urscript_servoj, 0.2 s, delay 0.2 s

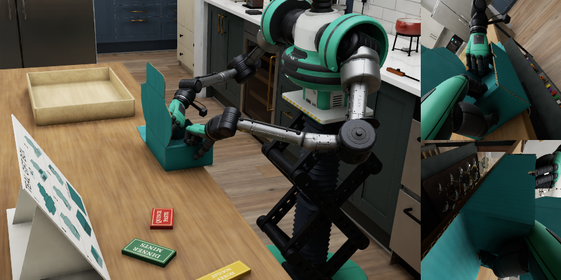R joints 19 42 -34 109 53 -36 -75, 523 -114 871, 77 0 -63, -1 100 -1, 0, tips 16 40 124, 22 52 126, 5 51 124, -12 50 120, -27 50 109. L joints 29 46 -35 104 88 -56 -63, 465 100 894, 25 -25 -94, -7 96 -28, 4, tips 15 -42 123, 23 -60 124, 6 -62 126, -10 -43 56, -22 -42 50. Torso joints 294. Base. Camera 930 1478 1552, -32 -87 -39, -94 34 2
servoj([0.3243, 0.7342, -0.5903, 1.9046, 0.9168, -0.6359, -1.3146]) # right
rq_move(255) # right
set_thumb([0.016, 0.040, 0.124]) # right
set_index([0.022, 0.052, 0.126]) # right
set_middle([0.005, 0.051, 0.124]) # right
set_ring([-0.012, 0.050, 0.120]) # right
set_little([-0.027, 0.050, 0.109]) # right
servoj([0.4985, 0.7956, -0.6051, 1.8219, 1.5430, -0.9796, -1.1079]) # left
rq_move(244) # left
set_thumb([0.015, -0.042, 0.123]) # left
set_index([0.023, -0.060, 0.124]) # left
set_middle([0.006, -0.062, 0.126]) # left
set_ring([-0.010, -0.043, 0.056]) # left
set_little([-0.022, -0.042, 0.050]) # left
set_torso([0.294])
set_base([0.000, 0.000, 0.0000])

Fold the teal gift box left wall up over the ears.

servoj([0.3145, 0.7323, -0.6027, 1.8835, 0.9255, -0.6009, -1.3477]) # right
set_thumb([0.020, 0.072, 0.107]) # right
set_index([0.019, 0.031, 0.116]) # right
set_middle([0.005, 0.045, 0.120]) # right
set_ring([-0.012, 0.048, 0.120]) # right
set_little([-0.027, 0.050, 0.108]) # right
servoj([0.6510, 0.7628, -0.7411, 1.8546, 1.2840, -1.1182, -0.8809]) # left
rq_move(255) # left
set_thumb([0.018, -0.049, 0.121]) # left
set_index([0.022, -0.055, 0.122]) # left
set_middle([0.005, -0.055, 0.123]) # left
set_little([-0.021, -0.042, 0.051]) # left
